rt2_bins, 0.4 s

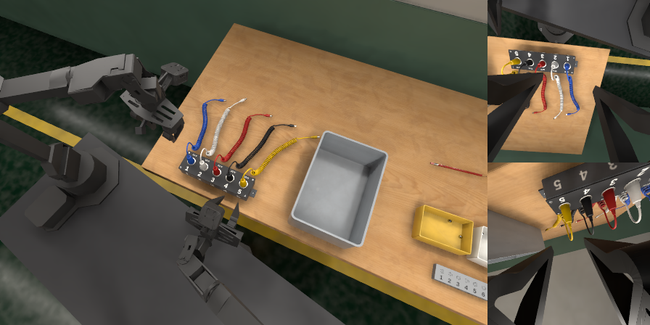R 249 9 141, 88 16 -45, -16 99 3, 41. L 277 219 281, -5 -2 -100, -3 100 -2, 66. Camera 145 -146 849, 29 25 -92, 58 -81 -4

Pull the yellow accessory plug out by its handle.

0 135 136 106 129 102 135 97 128 128 128 128 128 128 0
